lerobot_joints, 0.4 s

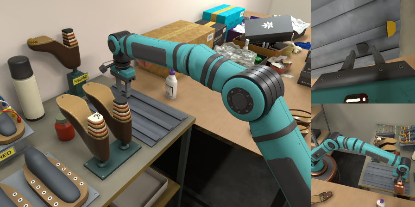R joints 26 40 58 0 81 87, 930 -427 41, 0 0 -100, 92 -40 0, 48. Base. Camera 489 389 622, 27 -77 -57, -93 -35 3
{"j1.pos": 26.2, "j2.pos": 39.9, "j3.pos": 58.5, "j4.pos": -0.1, "j5.pos": 81.4, "j6.pos": 87.4, "grip.pos": 43, "forward.pos": 0.0, "left.pos": 0.0, "turn_left.pos": 0.0}

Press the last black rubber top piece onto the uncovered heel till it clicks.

{"j1.pos": 26.2, "j2.pos": 40.0, "j3.pos": 60.3, "j4.pos": 0.3, "j5.pos": 79.3, "j6.pos": 87.3, "grip.pos": 43, "forward.pos": 0.0, "left.pos": 0.0, "turn_left.pos": 0.0}
